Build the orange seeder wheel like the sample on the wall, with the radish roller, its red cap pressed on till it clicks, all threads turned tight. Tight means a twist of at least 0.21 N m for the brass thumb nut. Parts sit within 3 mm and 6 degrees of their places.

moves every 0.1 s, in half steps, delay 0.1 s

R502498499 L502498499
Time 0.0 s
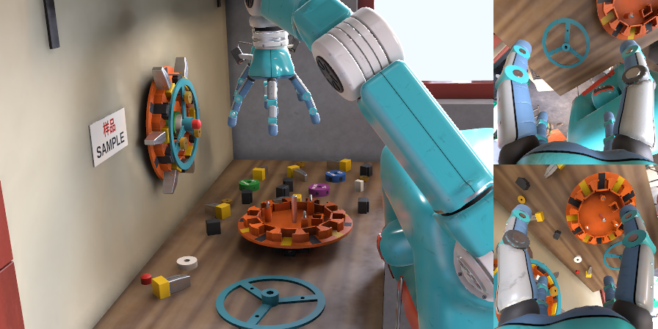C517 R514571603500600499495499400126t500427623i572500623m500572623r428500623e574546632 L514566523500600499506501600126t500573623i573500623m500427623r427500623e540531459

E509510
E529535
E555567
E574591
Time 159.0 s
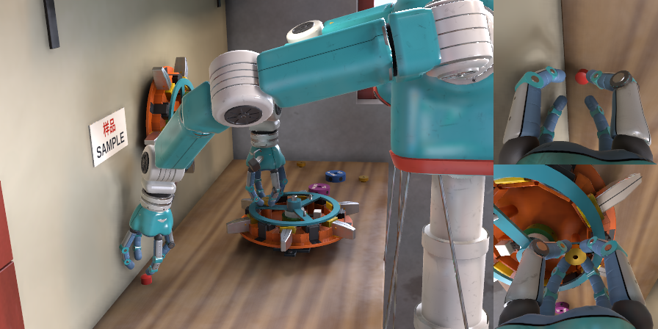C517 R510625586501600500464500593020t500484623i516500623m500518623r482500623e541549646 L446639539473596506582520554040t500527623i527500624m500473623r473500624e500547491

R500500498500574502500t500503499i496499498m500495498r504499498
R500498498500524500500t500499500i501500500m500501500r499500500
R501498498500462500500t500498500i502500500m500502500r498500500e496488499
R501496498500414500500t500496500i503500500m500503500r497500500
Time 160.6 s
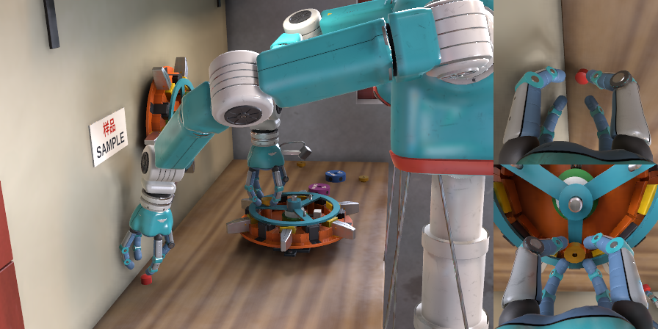C517 R510625586500600500422500438033t500477623i523500623m500523623r477500623e539542645 L446639539473596506582520554040t500527623i527500624m500473623r473500624e500547491

R502498500500386500500
R502498500500386502500
R502496500500388500500
R502496500500388500500
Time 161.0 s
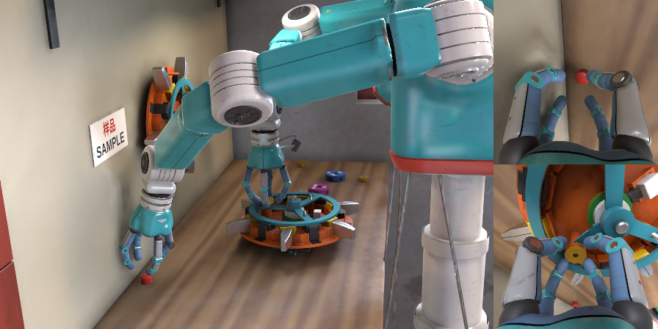C517 R509625586500600500494500400033t500477623i523500623m500523624r477500623e538539644 L446639539473596506582520554040t500527623i527500624m500473623r473500624e500547491

R502498500500386502500e497490495
R502498501500386502500
R502498500500386500500
R502498500500388500500
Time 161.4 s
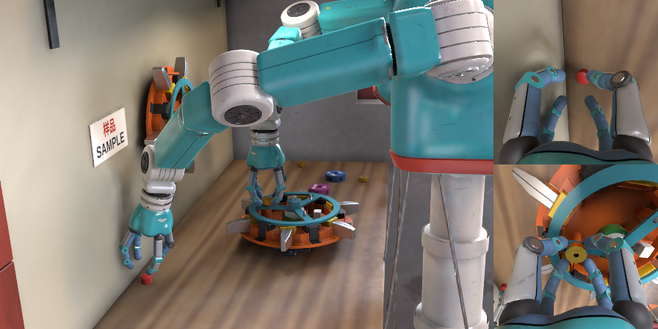C517 R509625586500600500571500429033t500477623i523500623m500523624r477500623e538537643 L446639539473596506582520554040t500527623i527500624m500473623r473500624e500547491

R502496500500388502500e497490495
R502496500500386502500
R502498500500386500500
R502498500500388500500t500504500i496500500m500495500r505500500
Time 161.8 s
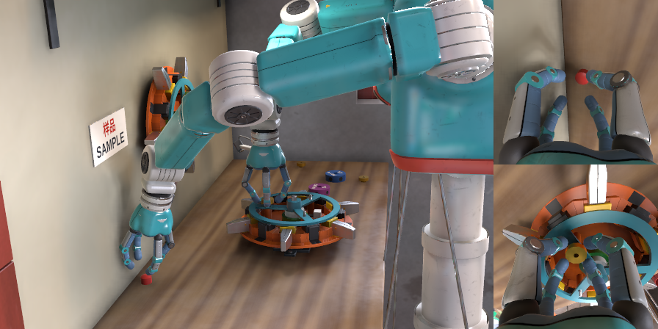C517 R510625586500600500600500505033t500477623i523500623m500523624r477500623e537535642 L446639539473596506582520554040t500527623i527500624m500473623r473500624e501547491

R500496500500388500500t500505500m500494500e497490495
R502496500500394500500t500505500i495500500m500494500r506500500
R502498500500428500500t500505500i495500500m500494499r506500500
R502498501500468502500t500501500i499500500m500497499r502500500
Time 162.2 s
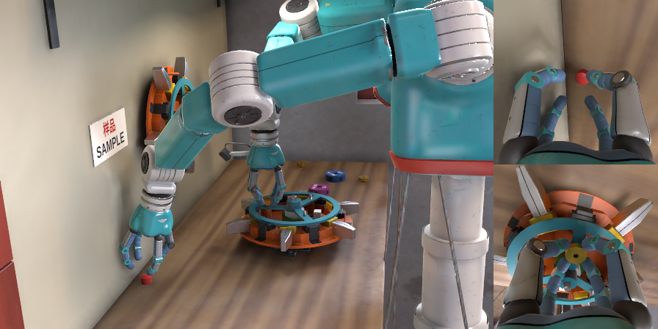C517 R510625586501600500564500576025t500481623i520500623m500519624r481500624e536534641 L446639539473596506582520554040t500527623i527500624m500473623r473500624e500547491

Rt500505498i493500497m500491496r508500496
R500498500500498500500t500509496i487500494m500485493r513500493
R500498500i488500494m500487493
Rt500508496m500487494
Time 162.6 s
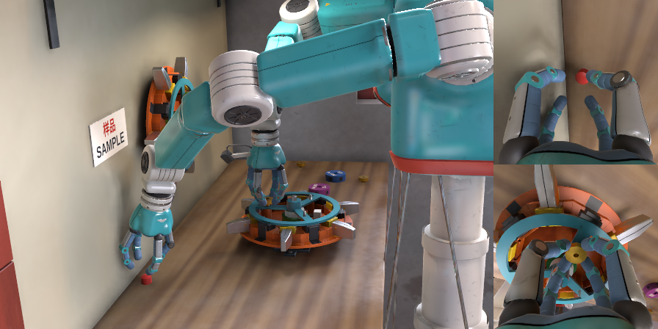C517 R510625586500600500553500585022t500482623i518500623m500518624r483500623e536534641 L446639539473596506582520554040t500527623i527500624m500473623r473500624e500547491

R500496500500508500500r511500494
R502496500500550500500
R502496500500594500500i490500495e500500500
R502496500500614500500
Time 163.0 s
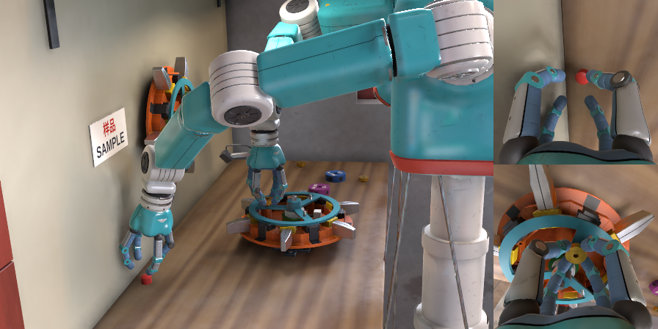C517 R510625586501600500565500576022t500483623i518500623m500518623r483500623e537534642 L446639539473596506582520554040t500527623i527500624m500473623r473500624e500547491

R502496500500618500500
R502496500500618500500
R502496500500618500500e500502500
R502496500500618500500
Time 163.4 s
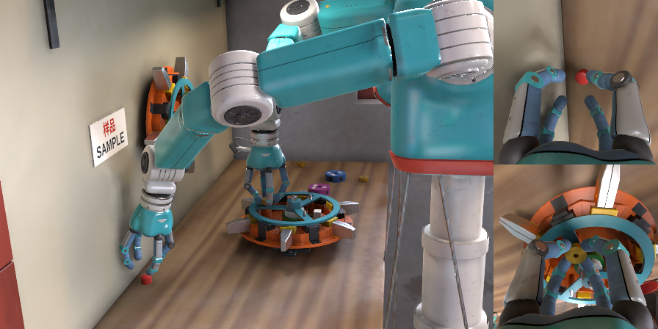C517 R510625586500600500600500501022t500483623i518500622m500518623r483500623e537536643 L446639539473596506582520554040t500527623i527500624m500473623r473500624e500547491

R502496500500618500500
R502496500500618500500
R502496500500618500500e503510503
R501496498500618500500
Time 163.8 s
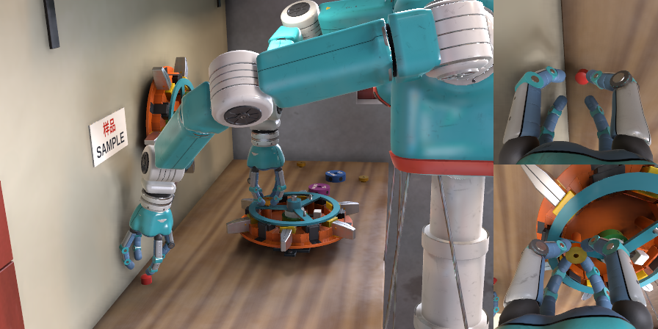C517 R510625586500600500565500424022t500483623i518500622m500518623r483500623e538537643 L446639539473596506582520554040t500527623i527500624m500473623r473500624e500547491

R501496498500620500500e503510503
R501496498500620500500
R501496498500618498500e503510503
R501496498500618500500
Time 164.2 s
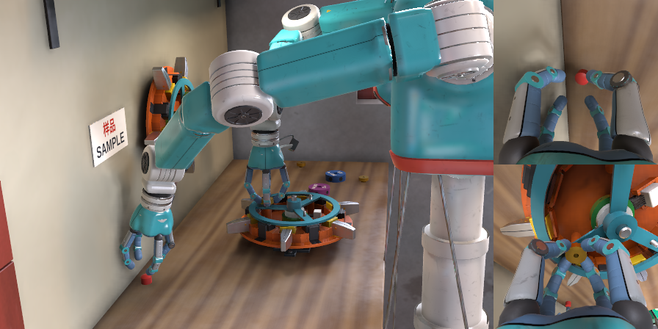C517 R510625586500600500482500402022t500483623i518500622m500518623r483500623e538540644 L447639539473596506582520554040t500527623i527500624m500473623r473500624e500547491

R501496498500618500500t500509496i488500495m500487494r512500495e503508503
R501496498498618500500t500510495i486500494m500485493r514500494
R501496498498618500500t500509495i488500495m500487494r512500495
R501496498500618500500t500510495i487500494m500486493r514500493e502510501
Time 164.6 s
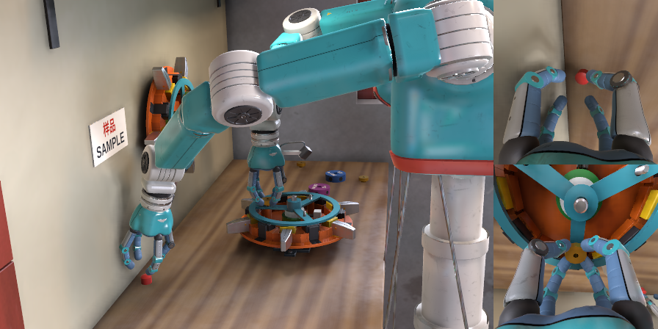C517 R510625586500600500413500451021t500482623i518500622m500517623r483500623e539542645 L446639539473596506582520554040t500527623i527500624m500473623r473500624e500547491

R501496498500618500500t500511494i485500493m500484492r516500492
R501496498500620500500
R501496498500620500500
R500496498500618500500i486499493r516499492e505514503
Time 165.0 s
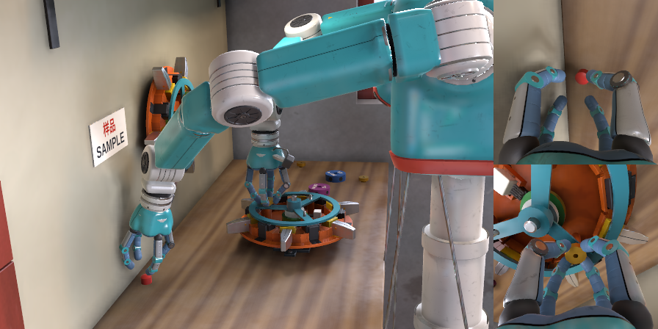C517 R510625586500600500407500536021t500483623i517500622m500517623r483500623e540545646 L446639539473596506582520554040t500527623i527500624m500473623r473500624e500547491

R500496498500618500500
R500496498500618500500t500510495i487499494m500485493r514499493
R500496498500612500500t500508496i490499495m500488494r512499494e507516504
R500496498500574502500t500503499i496500499m500496499r504500499
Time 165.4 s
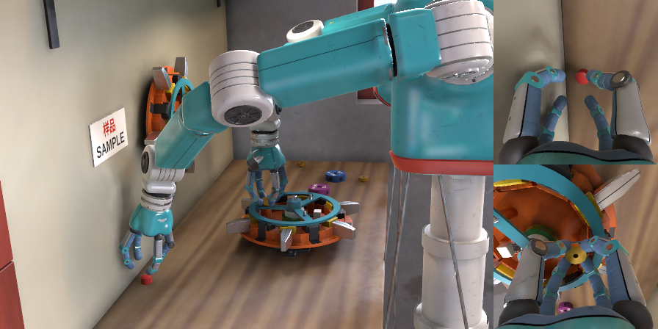C517 R510625587501600500468500595021t500483622i517500622m500517623r483500623e542549647 L446639539473596506582520554040t500527623i527500624m500473623r473500624e500547491

R501496498500524502500t500499500i501500500m500501500r499500500
R501496498498460500500t500498500i502500500m500502500r498500500
R501498498500408500500t500496500i503500500m500502500r497500500
R500498500500386500500i503500500m500502499e490478492
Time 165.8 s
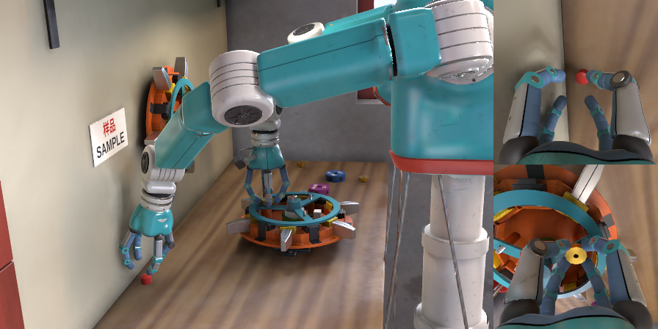C517 R510625586500600500487500599025t500482623i519500623m500520624r480500624e542550647 L446639539473596506582520554040t500527623i527500624m500473623r473500624e500547491

R502498500500382500500r498500499
R502496501500382500500
R502498501500380500500m500501500
R502496501500380502500t500499500m500501500r499500500
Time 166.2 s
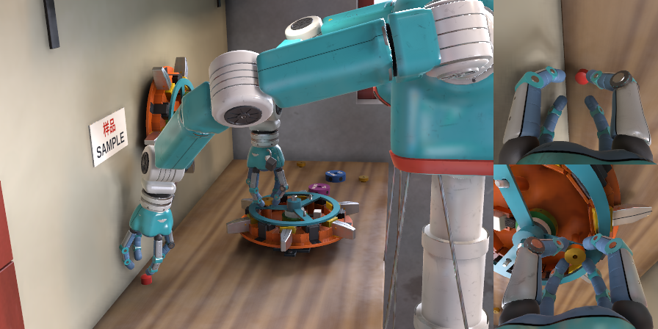C517 R510625586500600500416500555030t500478623i522500623m500522623r478500623e540546646 L446639539473596506582520554040t500527623i527500624m500473623r473500624e500547491

R502498500500380502500i501500500m500501500e495484497
R502498500500382500500
R502498500500382500500
R502496500500380500500e494484493
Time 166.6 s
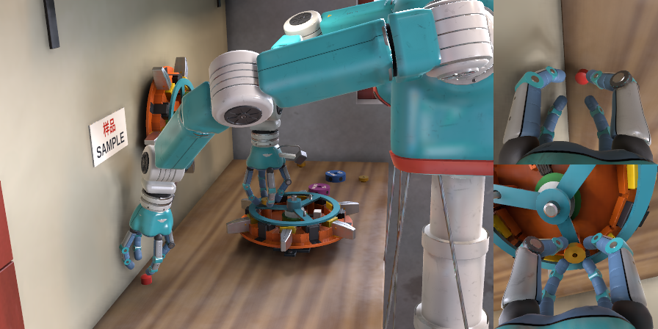C517 R509625586500600500405500470032t500478623i522500623m500523623r477500623e539543645 L446639539473596506582520554040t500527623i527500624m500473623r473500624e500547491

R502496500500380500500t500499500
R502496500500382500500
R502498501500382502500
R502498500500380502500e494486491
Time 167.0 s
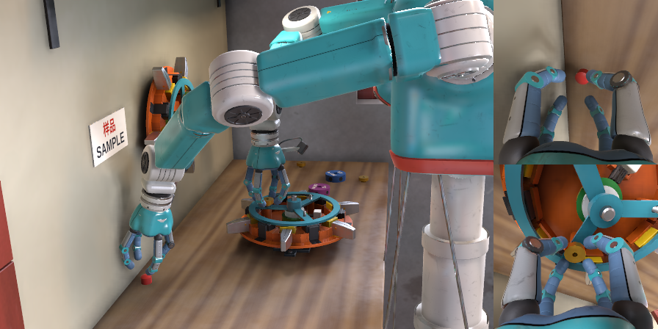C517 R509625586500600500463500407033t500477623i523500623m500523623r477500623e538540644 L446639539473596506582520554040t500527623i527500624m500473623r473500624e500547491

R502498500500380500500
R502496500500382500500
R502496500500382502500
R502498500500380502500
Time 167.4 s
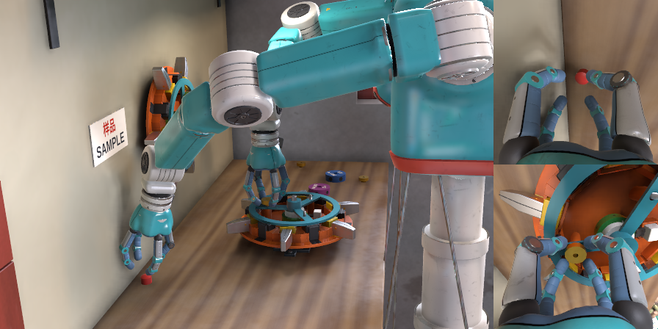C517 R509625586500600500548500412033t500477623i523500623m500523623r477500623e538537643 L446639539473596506582520554040t500527623i527500624m500473623r473500624e500547491

R502498500500380500500e497488495
R502498500500382500500
R502496500500382500500
R502496500500380500500
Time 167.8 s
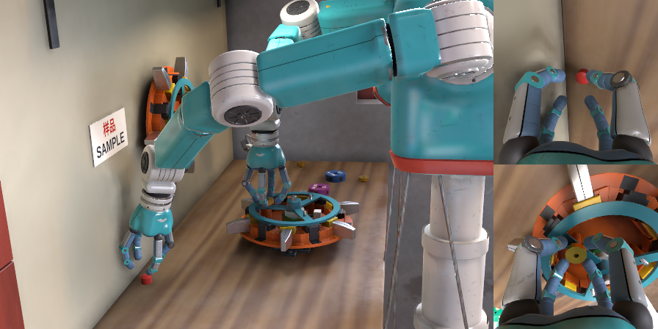C517 R510625586500600500600500493033t500477623i523500623m500523623r477500623e537535642 L446639539473596506582520554040t500527623i527500624m500473623r473500624e500547491

R502498500500380502500t500503500i496500500m500496500r503500500e496490493
R502498500500382502500t500504500i495500500m500495500r504500500
R502496500500388500500t500504500i495500500m500495500r504500500
R502496501500426500500t500504500i495500500m500495500r504500500
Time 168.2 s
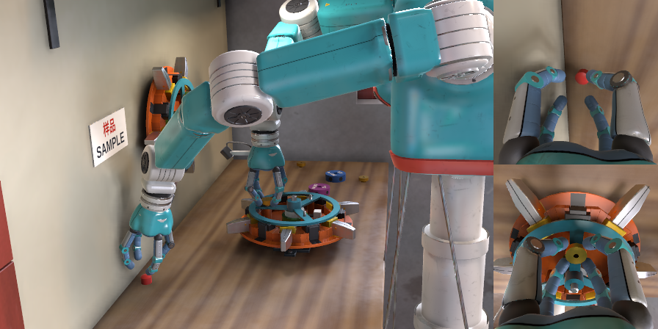C517 R510625586500600500576500565028t500479623i520500623m500521623r479500623e536534641 L446639539473596506582520554040t500527623i527500624m500473623r473500624e500547491

R500498500500468500500t500504501i499500500m500499500r504500501
R500498500t500501499i496500498m500496498r503500499
R502498500500498500500t500505497i490500495m500489495r509500495
Rt500509495i484500492m500484492r514500492
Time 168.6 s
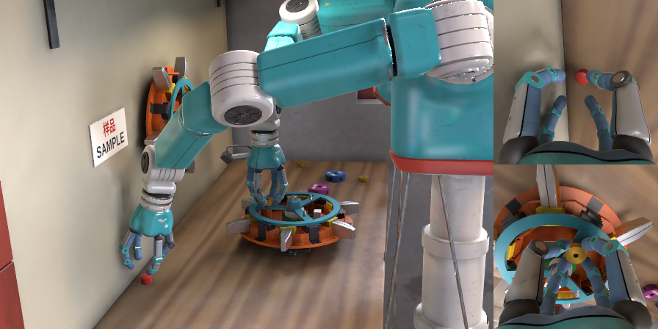C517 R510625586500600500550500587024t500481623i519500623m500519623r481500624e536534641 L446639539473596506582520554040t500527623i527500624m500473623r473500624e500547491

Rt500507497i488500495m500488495r511500495
R502496500500508500500
R502496500500548500500
R502496500500592500500e500502500
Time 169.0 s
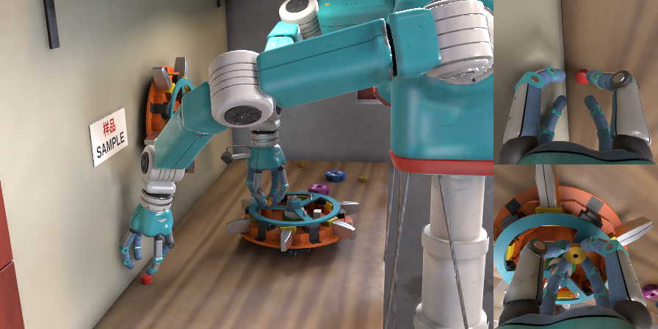C517 R510625586501600500555500583022t500482622i518500623m500518623r482500623e537534642 L446639539473596506582520554040t500527623i527500624m500473623r473500624e500547491

R502496500500614500500
R502496500500618500500
R502496500500620500500e503508505
R502496500500620500500
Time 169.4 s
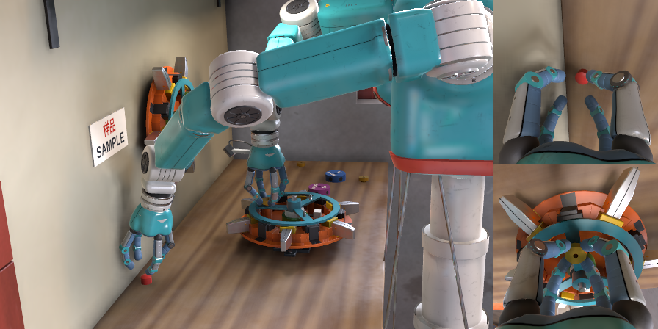C517 R510625586500600500596500526022t500482622i518500623m500518623r482500623e537535642 L446639539473596506582520554040t500527623i527500624m500473623r473500624e500547491

R501498498500618500500e500504500
R501496498500618500500
R501496498500618500500
R500498498500618500500
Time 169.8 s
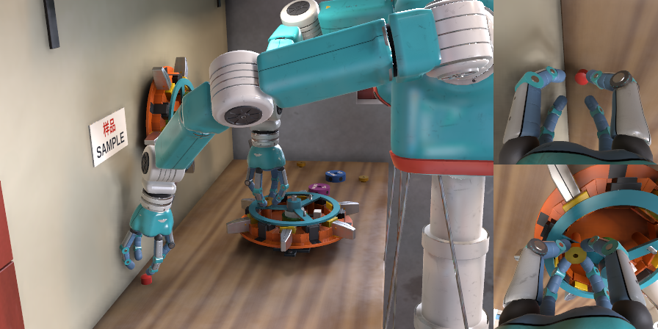C517 R510625586500600500582500442022t500482623i518500623m500518623r482500623e537536643 L447639539473596506582520554040t500527623i527500624m500473623r473500624e500547491

R502496500500618500500i488500494m500488494r511500494e503510503
R502496500500618500500t500508496i486500493m500486493r513500493
R501498498500618500500t500507496i488500494m500488494r511500494e503508503
R502496500500620500500t500506497i489500495m500489495r510500495
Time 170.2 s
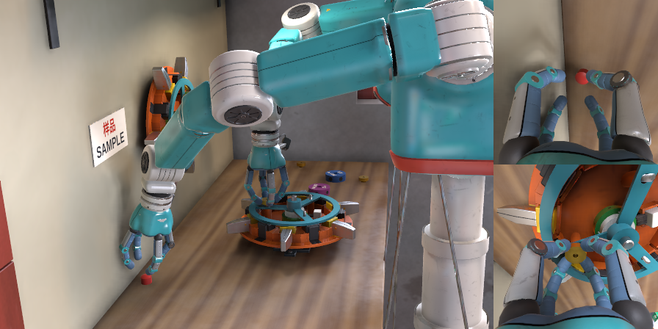C517 R510625586500600500497500400022t500482622i517500623m500517623r482500622e538539644 L446639539473596506582520554040t500527623i527500624m500473623r473500624e500547491

R501496498500618500500
R500496498500618500500e502512501
R502496500500618500500
R501496498500618500500e502510501
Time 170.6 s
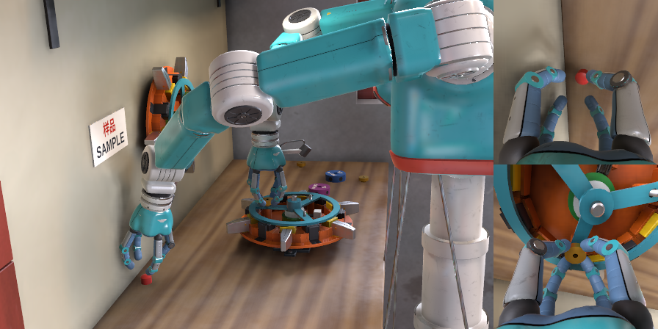C517 R510626586500600500428500430022t500482622i517500623m500517623r482500622e539541645 L446639539473596506582520554040t500527623i527500624m500473623r473500624e500547491

R501496498500620500500
R501496498500620500500
R501496498498618500500t500508496i488500494m500488494r513500494e505514505
R501496498498618500500t500509496i487500494m500486494r515500493
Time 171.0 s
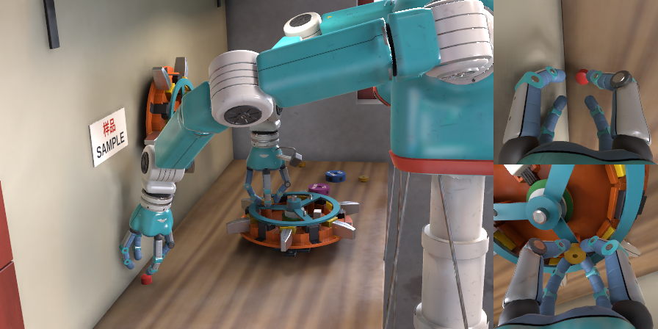C517 R510626586500600501401500511022t500482622i517500623m500517623r482500622e540544645 L446639539473596506582520554040t500527623i527500624m500473623r473500624e500547491

R501496498500618500500t500508497i489500495m500488495r513500494
R501496498500618500500t500508496i487500494m499486493r515500493e505514503
R501496498500618500500t500510495i486500493m499484492r516500492
R501496498500612500500t500507497i489500495m499488494r512500494
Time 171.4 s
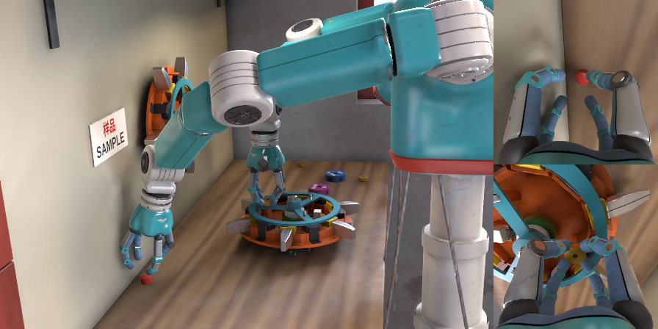C517 R510626586500600500445500584021t500482622i517500623m500517623r482500622e541547646 L446639539473596506582520554040t500527623i527500624m500473623r473500624e500547491

R501496498500574500500t500502499i496500498m500496498r504500498
R501496498500524500500t500499500i501500500m500501500r499500500
R501496498500460500500t500498500i502500500m500502500r498500500e495488497
R501496498500408500500t500496500i503500500m500503500r497500500
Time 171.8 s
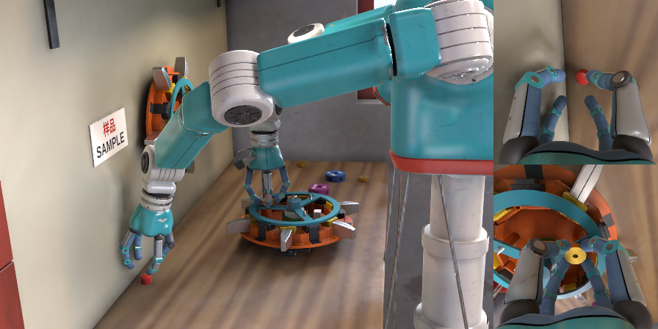C517 R510626586501600500496500600024t500482622i518500623m500519623r481500623e542550647 L446639539473596506582520554040t500527623i527500624m500473623r473500624e500547491

R502498500500386500500t500497500
R502498500500382500500t500499500
R502498501500380500500i502500500m500502500e493480496
R502498501500380500500t500499501i502500500r499500500
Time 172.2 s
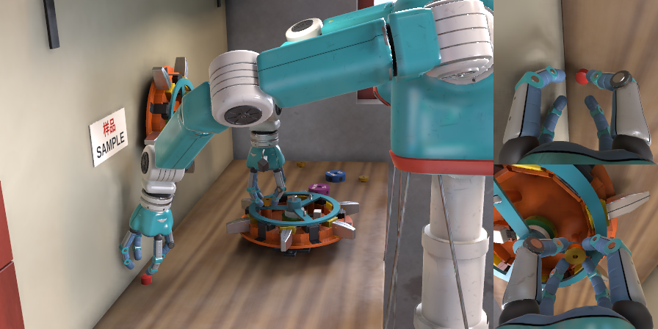C517 R509625586500600500421500561029t500479622i521500623m500522623r478500623e540546646 L446639539473596506582520554040t500527623i527500624m500473623r473500624e500547491

R502496500500382502500i502500500
R502498500500382500500
R502498501500380500500t500499500e495482495
R502496500500380500500
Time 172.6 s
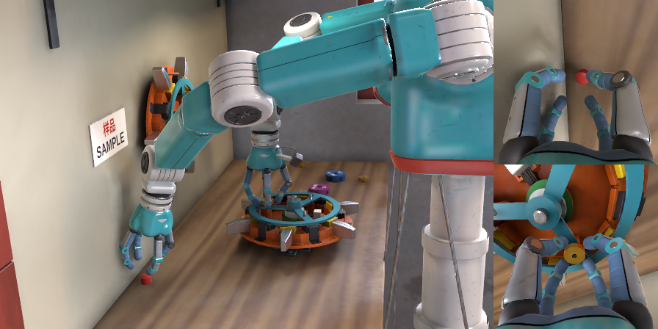C517 R510626586500600500401500488032t500478623i522500623m500523623r477500623e539544645 L446639539473596506582520554040t500527623i527500624m500473623r473500624e500547491

R502496500500382500500
R502498500500382500500
R502498500500380500500
R502498500500380500500e494484493
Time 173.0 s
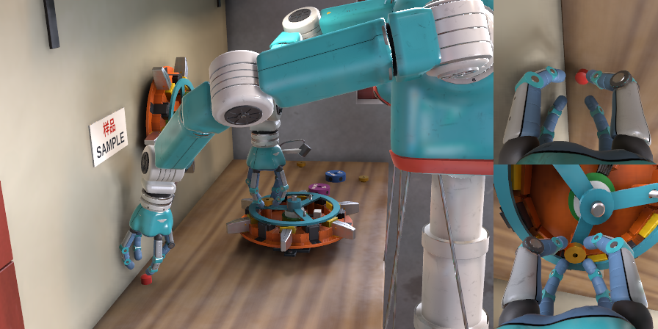C517 R510625586500600500446500416033t500477623i523500623m500523623r477500623e539540644 L446639539473596506582520554040t500527623i527500624m500473623r473500624e500547491

R502496500500382500500
R502496500500382502500
R502498500500380502500
R502498500500380500500
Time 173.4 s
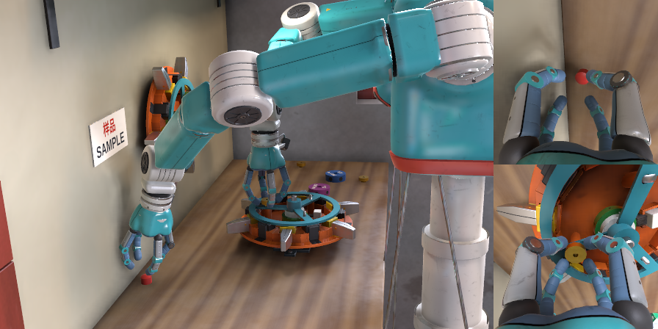C517 R510625586500600500531500405033t500477623i523500623m500523623r477500623e538538643 L446639539473596506582520554040t500527623i527500624m500473623r473500624e500547491

R502496500500380500500e497488495
R502496500500382500500
R502498500500382500500
R502498500500380500500
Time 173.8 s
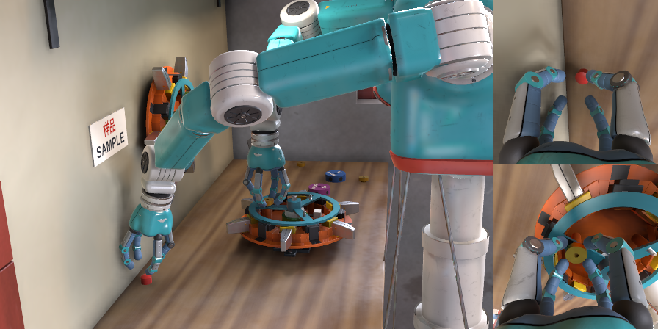C517 R510625586500600500593500464033t500477623i523500623m500523623r477500623e537536642 L446639539473596506582520554040t500527623i527500624m500473623r473500624e500547491

R500496502500380500500e497488495
R500496502500382500500t500504500i496500500m500495500r503500500
R502498500500382500500t500505500r504500500
R502498500498388500500t500505500i496500500m500494500r504500500
